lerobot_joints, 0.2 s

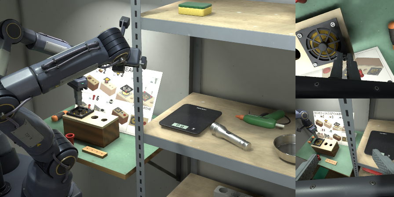R joints 5 -37 -10 105 23 70 128, 298 -283 480, 72 48 -50, 51 -86 -9, 110. L joints -3 39 -3 80 -20 63 -6, 548 226 134, 0 0 -100, 29 96 0, 8. Torso joints 479. Base. Camera -610 -1095 876, 72 57 -39, 62 -79 -2
{"right_j1.pos": 5.1, "right_j2.pos": -37.1, "right_j3.pos": -10.2, "right_j4.pos": 104.8, "right_j5.pos": 23.3, "right_j6.pos": 70.1, "right_j7.pos": 127.8, "right_grip.pos": 100, "left_j1.pos": -3.4, "left_j2.pos": 39.4, "left_j3.pos": -3.1, "left_j4.pos": 79.6, "left_j5.pos": -20.2, "left_j6.pos": 62.8, "left_j7.pos": -6.0, "left_grip.pos": 7, "t1.pos": 479.4, "forward.pos": 0.0, "left.pos": 0.0, "turn_left.pos": 0.0}

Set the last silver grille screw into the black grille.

{"right_j1.pos": 5.1, "right_j2.pos": -37.0, "right_j3.pos": -10.2, "right_j4.pos": 104.8, "right_j5.pos": 23.3, "right_j6.pos": 70.1, "right_j7.pos": 127.8, "right_grip.pos": 100, "left_j1.pos": -3.3, "left_j2.pos": 39.8, "left_j3.pos": -3.1, "left_j4.pos": 79.9, "left_j5.pos": -20.3, "left_j6.pos": 62.1, "left_j7.pos": -5.9, "left_grip.pos": 0, "t1.pos": 479.4, "forward.pos": 0.1, "left.pos": 0.0, "turn_left.pos": 0.0}
